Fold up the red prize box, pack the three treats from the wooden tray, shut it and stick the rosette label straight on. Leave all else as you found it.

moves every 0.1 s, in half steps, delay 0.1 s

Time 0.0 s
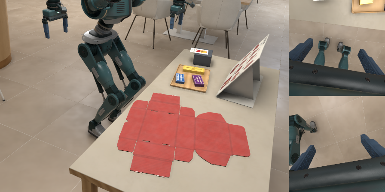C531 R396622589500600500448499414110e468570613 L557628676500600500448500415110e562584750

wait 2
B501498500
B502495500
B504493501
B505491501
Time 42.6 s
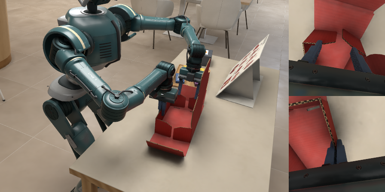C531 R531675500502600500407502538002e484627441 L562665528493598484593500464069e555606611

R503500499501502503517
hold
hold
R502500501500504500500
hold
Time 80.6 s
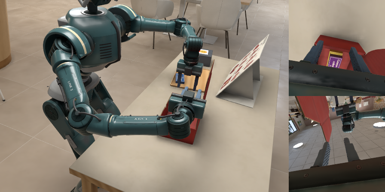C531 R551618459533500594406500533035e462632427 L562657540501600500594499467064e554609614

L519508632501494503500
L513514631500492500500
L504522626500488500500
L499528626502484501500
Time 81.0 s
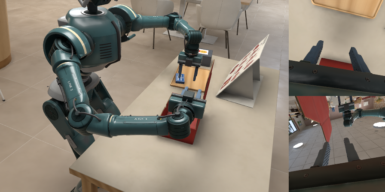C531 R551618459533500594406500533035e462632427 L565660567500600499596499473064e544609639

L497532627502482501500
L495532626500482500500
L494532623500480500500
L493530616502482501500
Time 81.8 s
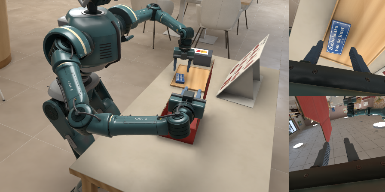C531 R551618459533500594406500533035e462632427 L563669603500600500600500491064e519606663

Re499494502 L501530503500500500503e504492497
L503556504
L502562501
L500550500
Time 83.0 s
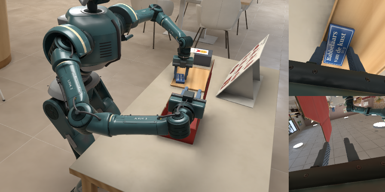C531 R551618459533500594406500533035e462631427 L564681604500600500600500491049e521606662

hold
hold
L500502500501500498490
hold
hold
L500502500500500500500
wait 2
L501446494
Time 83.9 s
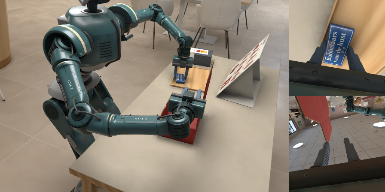C531 R551618459533500594406500533035e462631427 L564681604500600500600500491049e521606662

L501396480500504500500
L502396440500510500500
L504434398502516501500
L506460372502518501500
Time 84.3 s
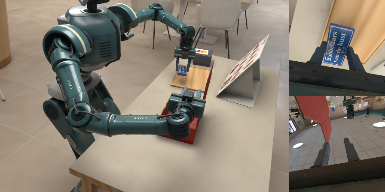C531 R551618459533500594406501533035e462631427 L564663592500600500599500485049e527606657

L505474365500520500500
L502480366498520499500
L502482363498518499500
L494486364500512500500
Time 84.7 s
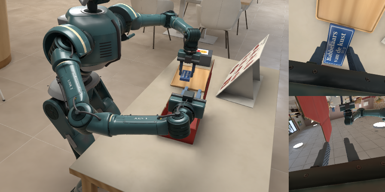C531 R551618459533500594406500533035e462631427 L565658564500600500596500471049e546609636

L485490364500508500500
L478496365e543502376
L476500365498502499500e531498372
L473500366
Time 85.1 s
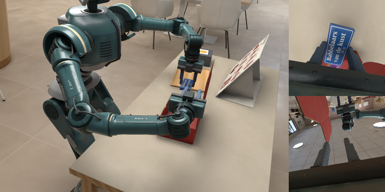C531 R551618459533500594406500533035e462631427 L561657535500600501595500468049e555610609

L473500366
L473500366
L475510372
L480550404
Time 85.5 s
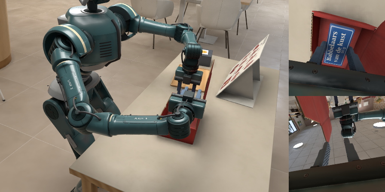C531 R551618459533500594406500533035e462631427 L555658507500600501595500467049e555610581

L489586443
L496580478
L500548496498500499513
L502522501
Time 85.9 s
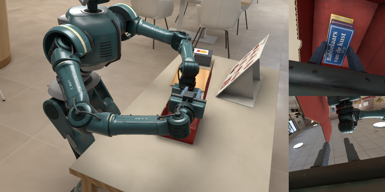C531 R551618459533500594406500533035e462631427 L553672499500600500595500468052e552616574

hold
hold
hold
hold
R504498502512500533500 L501444503499498502500
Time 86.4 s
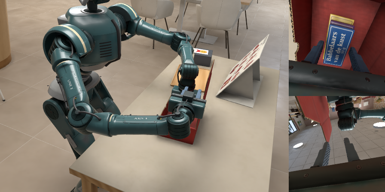C531 R551618459533500594406500533035e462631427 L553673499500600500595500468062e552617574

R508496502522500566500 L501392512495492504495
R511494501528500580500 L499382540482470518500
R512496504528500580500 L500404572467446533493
R512498504528500580500 L504418592458432541500
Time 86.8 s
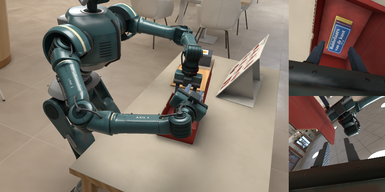C531 R553617459533500594420447528035e463628427 L553651507490599486599508487051e556611589

R510496503527498582500 L504420597455426547495
R511496501527498582500 L508422592459424553500
R512494504527500582500 L515426583463422562496
R510496503527500582500 L524434558471426573500
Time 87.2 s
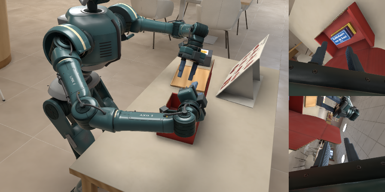C531 R555616460533500594464407512035e465624426 L555635526475581448583546531042e551615623

R509496500527500582500 L534440534478432581497
R511500501528500580500 L541448512483438588500
R512500504528500580500 L546452504486442592497
R511500506528498580500e507478499 L547458497489448594500
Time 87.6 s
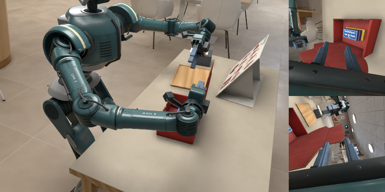C531 R557616460533499594522403492035e466621426 L563623530463552423520585548036e545618633

R509498505527498582500 L547462493493452596500
R510500503527500582500 L547470488498456598500
R509500505527500582500 L545476483504462601500
R509500505527498582500 L544484480507472603500
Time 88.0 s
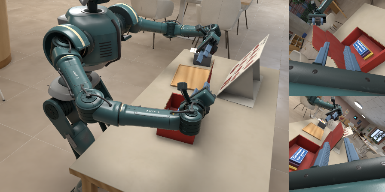C531 R559616461533499594572436474035e468617426 L572616528463523410445573541036e545621633

R510500503527498582500 L542490477508478606500
R512500504527500582500 L541494474510482607500
R509498505525500577500 L536498474511486600500
R505498503516500547500 L524498483506492562500
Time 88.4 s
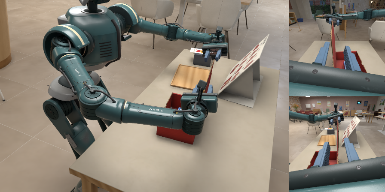C531 R562615462533500594594492467035e470614426 L581614523466502406406510534036e547624628

hold
R500500500501500503500 L500500500501498503500
hold
hold
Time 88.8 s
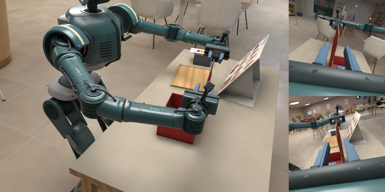C531 R562615462533499594594500467035e470614426 L582614522468500405405500532036e547624627

R509500521499500502495 L496500478500500500494
R518500539501500503483 L490500459501500503482
R517500541 L488500458
R509502525500500500485 L492500473500500500485
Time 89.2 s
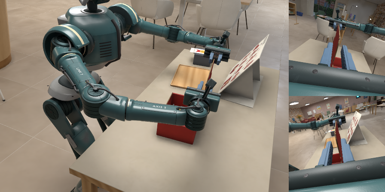C531 R565615468533499594594502467018e472614428 L581614516468500405405498532018e548624624

R504500513500500500500 L496498487
L498500495500500500500
hold
R499500502500500500495 L500500500500500500495
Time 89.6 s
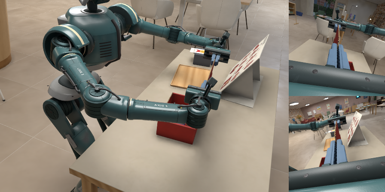C531 R565615469533499594594502467003e473614428 L580614514468500405405499532003e549624622

L500502500
R499502502497500496500 L500504500499500497500
R492508503492500480500 L494508503495500484500
R484512505487500460500 L486514506488498462500
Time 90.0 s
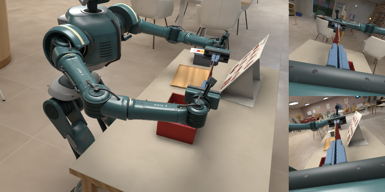C531 R564616470533500594594496467002e472615427 L579614514467500406406504533002e549625623

R471516508477500432500 L473522508478498434500
R463518510469500409500 L467528512470498410500
R462526512464500396500 L464534513466498397500
R468534510463500390500e467534494 L467534512464500391500
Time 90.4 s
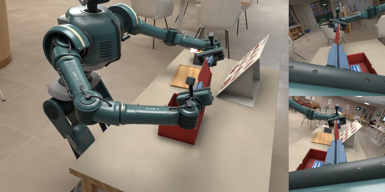C531 R558620472533499594574438474002e464621425 L572619517468500405426563525002e544632627

R473542508462500387500 L475542509464500388500
R482548504462500387500 L481548506464500388500
R493554501460502387500 L492554503464500388500e476544494
R502556496461502389500 L500558500465500389500
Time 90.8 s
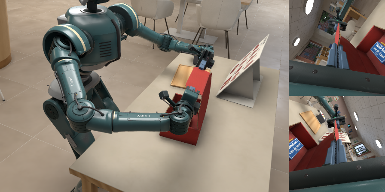C531 R553628474533499595502400498002e460630426 L568627518467499405498600500002e539641627

R512556495464502396500 L511556497469500396500
R518550491467502408500 L516552495473498409500
R520540492476504433500 L519542494481498433500
R515530492486504466500 L513530496491500466500
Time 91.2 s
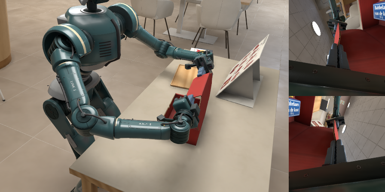C531 R555635473531499595440423519002e464637431 L570634518467499406560577478002e536648622

R504510497505504521500 L502512501510498519500
R490492502520502569500 L489494503527498568500
R487476502530500597500 L487478504535500597500
R493466501535498606510 L492466503537500607510
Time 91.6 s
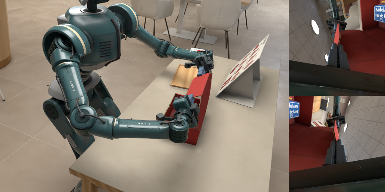C531 R553632474533499594469405510002e461634428 L568631518468499405531594489002e537645625

R498460499534498603505 L499460502536500604505
R504456497530498594515e505452482 L504458500534502595516
R508464493523498568500e510460489 L511464501523502568500
R511480488518498548524 L517482502515500549528
